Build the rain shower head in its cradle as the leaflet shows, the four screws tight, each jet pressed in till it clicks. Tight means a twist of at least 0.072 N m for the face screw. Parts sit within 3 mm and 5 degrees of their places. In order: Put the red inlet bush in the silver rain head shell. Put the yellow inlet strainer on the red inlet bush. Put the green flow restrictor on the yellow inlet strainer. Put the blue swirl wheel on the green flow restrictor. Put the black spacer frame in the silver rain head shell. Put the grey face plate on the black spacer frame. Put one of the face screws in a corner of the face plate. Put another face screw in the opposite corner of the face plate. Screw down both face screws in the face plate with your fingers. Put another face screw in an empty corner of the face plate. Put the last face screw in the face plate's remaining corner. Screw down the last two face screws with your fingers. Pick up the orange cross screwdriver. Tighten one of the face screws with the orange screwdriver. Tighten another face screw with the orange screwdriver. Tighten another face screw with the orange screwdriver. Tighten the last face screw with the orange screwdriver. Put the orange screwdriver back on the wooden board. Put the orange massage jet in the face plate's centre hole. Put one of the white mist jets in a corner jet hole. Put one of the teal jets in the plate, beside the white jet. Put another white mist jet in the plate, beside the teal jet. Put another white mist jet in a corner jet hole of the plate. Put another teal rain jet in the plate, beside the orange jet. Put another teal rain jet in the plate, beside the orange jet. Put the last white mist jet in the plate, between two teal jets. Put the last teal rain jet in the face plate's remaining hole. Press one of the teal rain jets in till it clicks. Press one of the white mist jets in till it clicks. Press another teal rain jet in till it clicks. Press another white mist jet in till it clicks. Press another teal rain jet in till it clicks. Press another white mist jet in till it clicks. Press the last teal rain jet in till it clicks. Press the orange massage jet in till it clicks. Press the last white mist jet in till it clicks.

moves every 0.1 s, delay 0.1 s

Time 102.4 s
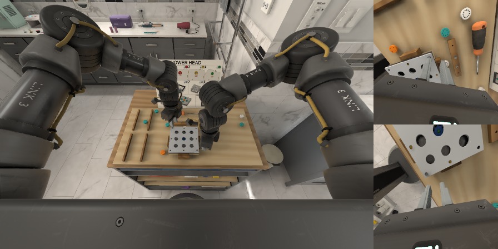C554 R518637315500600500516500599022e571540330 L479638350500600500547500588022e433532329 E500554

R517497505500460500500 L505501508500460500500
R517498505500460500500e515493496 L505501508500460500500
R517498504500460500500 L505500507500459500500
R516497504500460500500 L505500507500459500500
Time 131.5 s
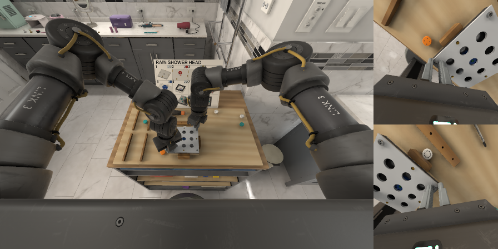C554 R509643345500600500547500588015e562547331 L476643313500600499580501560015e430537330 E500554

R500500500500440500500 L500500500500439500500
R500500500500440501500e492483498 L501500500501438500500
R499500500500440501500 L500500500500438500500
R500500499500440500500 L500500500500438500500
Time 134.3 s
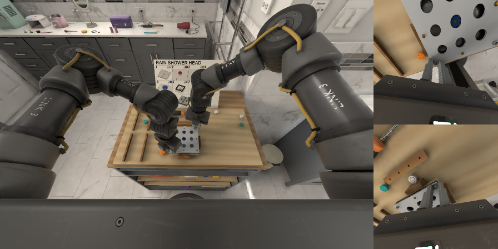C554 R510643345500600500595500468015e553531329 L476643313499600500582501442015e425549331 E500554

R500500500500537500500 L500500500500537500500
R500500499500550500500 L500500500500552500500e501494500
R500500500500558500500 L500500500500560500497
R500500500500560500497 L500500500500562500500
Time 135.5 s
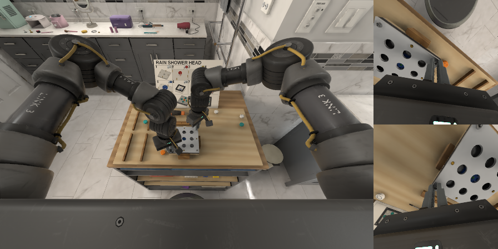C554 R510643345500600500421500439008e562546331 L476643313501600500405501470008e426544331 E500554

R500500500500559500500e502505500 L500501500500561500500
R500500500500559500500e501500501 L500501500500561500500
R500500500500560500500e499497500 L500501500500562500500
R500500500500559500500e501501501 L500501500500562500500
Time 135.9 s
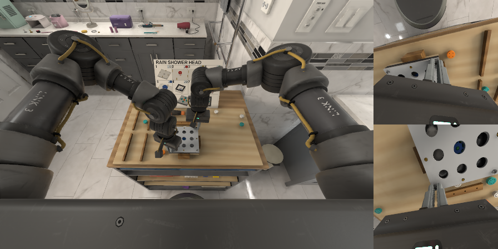C554 R510643345500600500402500519008e563549331 L476643313500600499416501554008e427542331 E500554

R500500500500560500500e501498501 L500501500500562499500
R500500500500560500500e500500500 L500501500500562499500
R500500500500559500500e500500500 L500501500500561500500
R500500500500559500500e501500501 L500501499500561500500
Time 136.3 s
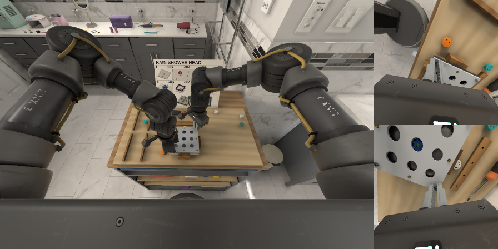C554 R510643345500600500449500586008e563548331 L476643313500600499488501599008e428540331 E500554

R500501500500560500500e499499500 L500501499500561500500
R500501500500560500500e500501500 L500501499500562500500
R500501500500560500500e501500501 L500501500500562500500
R500501500500560500500e501500501 L500501500500562500500
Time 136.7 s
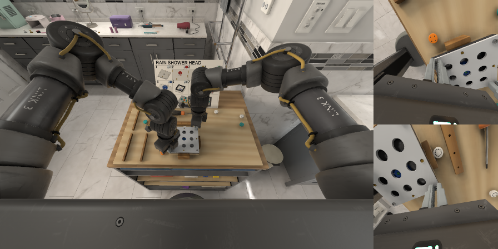C554 R510643345500600500531500595008e563549331 L476643313500600500568501573008e431537331 E500554

R500501500500559500500 L500501500500562500500
R500501500500556500500 L500501500500558500500
R500501500500536500500 L500501500500537500500
R500501500500515500500 L500501500500515500500
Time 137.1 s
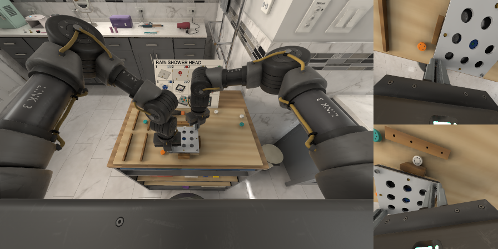C554 R510643345500600500591500542008e564551331 L476643313500600500600500496008e432535330 E500554

hold
hold
R500500500500490500507e499495501 L500500500500491500507
R500500500500479500500 L500500500500479500500e500499500
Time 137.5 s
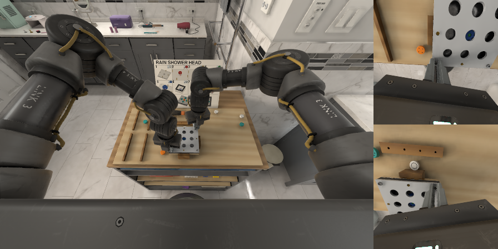C554 R510643346500600500596500529008e564552331 L476643313500600500598500482008e432535330 E500554

R500500500500463500500 L500500500500462500500
R500500500500449500500 L500499500500447500500
R500500499500442500500e496485500 L500499499500440500500
R500499500500440500500 L500500499500438500500
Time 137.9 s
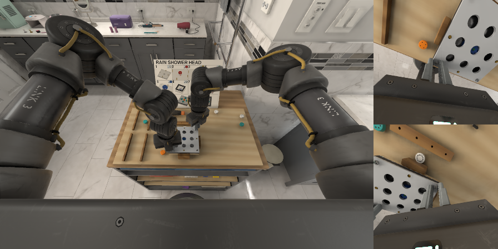C554 R510643345500600500572500570015e563548331 L476643313500600500595500530015e431536330 E500554

R500500500500440500500 L500501500500439500500e496505501
R500500500500441500500 L500500501500439500500
R500500500500440500500e494486499 L501499500500438500500
R500500500500441500500 L501500499500438500500
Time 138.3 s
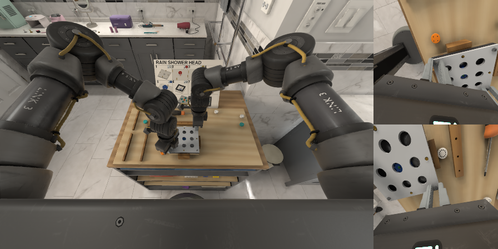C554 R510643345500600500495500600015e561543331 L476643313500600499538501593015e430538331 E500554

R500500500500440500500e491484498 L500500500500438500500e497505500
R500500500500440500500 L500500500500438500500
R500500500500440500500 L499500500500438500500
R500500500500441500500e496493499 L500500500500439500500e497504500
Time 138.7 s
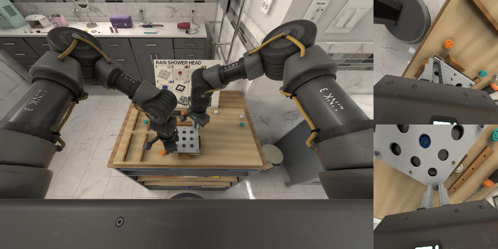C554 R510643345500600500421500562015e557537330 L477643313500600499453501588015e428541331 E500554

R500500500500440500500 L500500500500438500500
R500500499500440501500e501500500 L500500500500439500500
R500500499500441500500e502501500 L500500499500439500500
R500500500500441500500e501500500 L500500500500439500500
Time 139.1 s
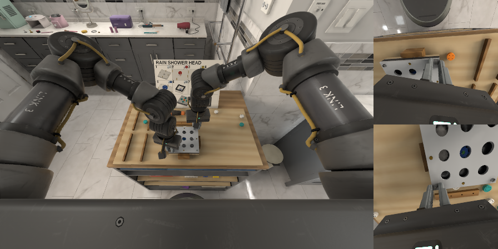C554 R510643345500600500402500482015e555534330 L476643313501600500402501520015e426543331 E500554

R500500500500440500500e499499500 L501500500500438500500
R500500500500440500500e500499500 L500500500500438500500
R500500500500440500500e501500500 L500500500500439500500
R500500500500441500500e501500500 L500500500500439500500
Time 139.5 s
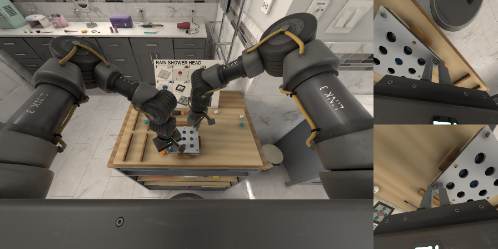C554 R510643345500600500448500414015e555534330 L476643313501600501422501438015e426545331 E500554

R500500500500441501500e501500500 L500500500499439500500
R500500500500440500500e501500500 L500500500499438500500
R500500500500440500500e501500500 L500500500500438500500
R499500500500440500500 L500500500500438500500
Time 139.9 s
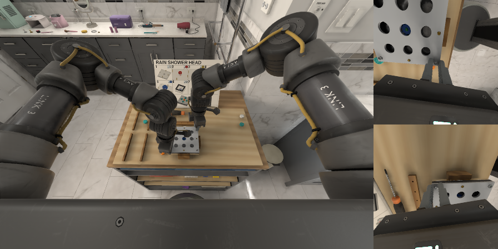C554 R510643345500600500529500404015e556534330 L476643313500600500496500400015e425547331 E500554

R500500500500441500500 L500500499500439500500
R500500499500445500500 L499500499500443500500e499503500
R500500499500463500500 L499500500500462500500
R500500500500485500500
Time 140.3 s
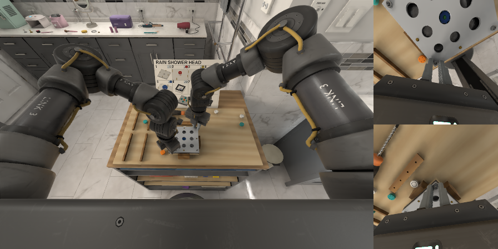C554 R510643345500600500590500457015e553531329 L476643313500600501573501432015e425549331 E500554

L501499500500497500500
L501500500
hold
R500500500500505500492 L500500500500505500492
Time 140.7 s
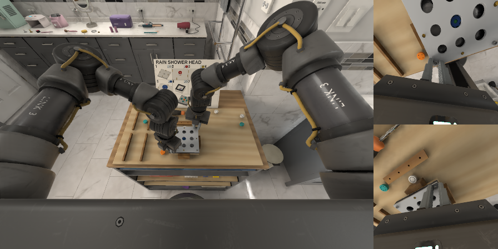C554 R510642345500600500595500469015e552530328 L476642313500600501582501443015e425548331 E500554

R500500500500513500500 L500500500500513500500
R500500500500528500500 L500500500500528500500
R500500500500544500500 L500500500500546500500
R500500500500555500500 L500500500500557500500e501494500
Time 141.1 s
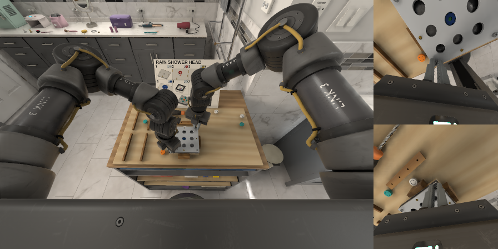C554 R510642345500600500587500451008e553531329 L476642313500600501569501428008e425548331 E500554

R500500500500560500497 L500500500500561500497
R500500500500559500500 L500500500500561500500
R500500500500559500500 L500500500500562500500
R500500500500560500500 L500500500500562500500e501495500
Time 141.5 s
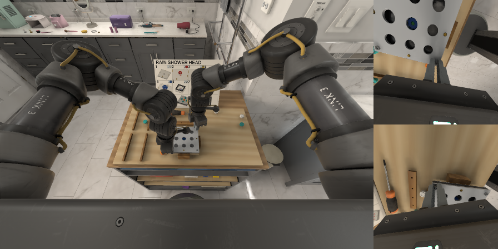C554 R510643345500600500526500403008e557537330 L476643313500600500494500400008e425547331 E500554

R500500500500560500500 L500500500500562500500
R500500500500560500500 L500500500500562500500e502493500
R500500500500559500500 L500500500500561500500
R500500500500559500500 L500500500500561500500
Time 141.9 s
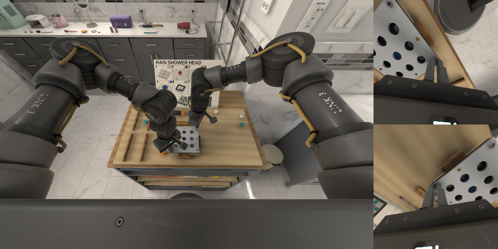C554 R510643345500600500444500417008e561544331 L476643313501600500419500442008e426545331 E500554

R500500500500560500500e505511500 L500500500500562500500e503494500
R500500500500560500500 L500500500500562500500
R500500500500560500500e501503500 L500500500500562500500
R500500500500560500500 L500500500500562499500
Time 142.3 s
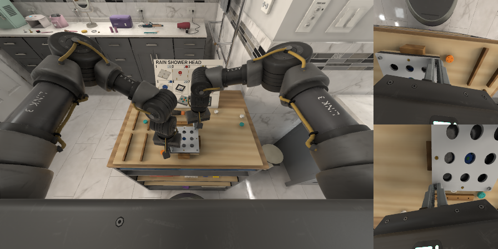C554 R510643345500600500401500486008e563548331 L476643313500600499403500524008e427542331 E500554

R500500500500559500500e499497500 L500500500500561499500e504494499
R500500500500559500500 L500500500500561500500
R500500500500560500500e498497499 L500500500500562500500
R500500500500560500500e501500501 L500500500500563500500
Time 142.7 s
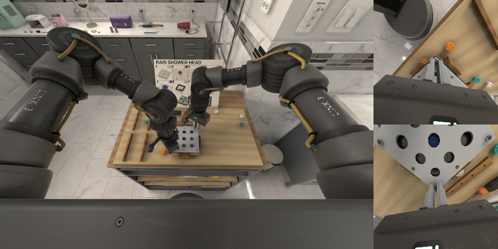C554 R510643345500600500424500565008e563549331 L476643313500600499456501590008e428540331 E500554

R500500500500560500500e499497500 L500500500500562499500
R500501500500560500500e500501500 L500500500500561500500
R500501500500560500500e499498500 L500500500500561500500
R500501500500560500500e501502501 L500500500500562500500
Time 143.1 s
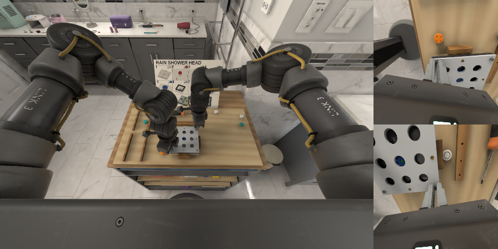C554 R510643345500600500499500600008e563549331 L476643313500600499541501591008e430538331 E500554

R500501500500559500500e501499501 L500500500500562500500
R500501500500559500500e501500501 L500500500500562500500
R500501500500560500500 L500501500500562500500
R500501500500547500500 L500501500500549500500
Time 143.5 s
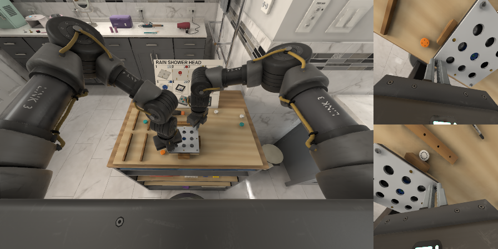C554 R510643346500600500574500567008e563548331 L476643313500600500596500526008e432536330 E500554

R500501500500525500500 L500501500500526500500
hold
hold
hold
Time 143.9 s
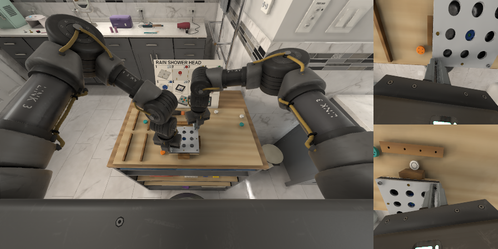C554 R510643346500600500595500530008e564551331 L476643313500600500598500482008e432535330 E500554

R500500500500491500507 L500500500500490500507
R500500500500479500500 L500500500500480500500e500498500
R500499500500462500500e497489500 L500499500500467500500
R500499500500450500500 L500499500500458500500
